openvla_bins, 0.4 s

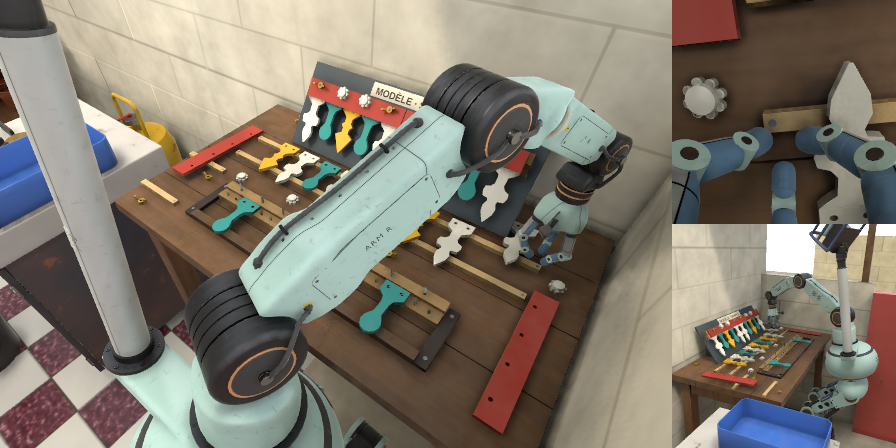R 432 62 830, -5 76 64, -28 -63 72, 21, tips 0 -18 147, 16 9 147, -16 9 147. Base. Camera 676, -2 -70 -71

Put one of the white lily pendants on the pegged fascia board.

121 112 122 125 144 142 132 128 109 128 144 138 128 112 138 128 128 128 128
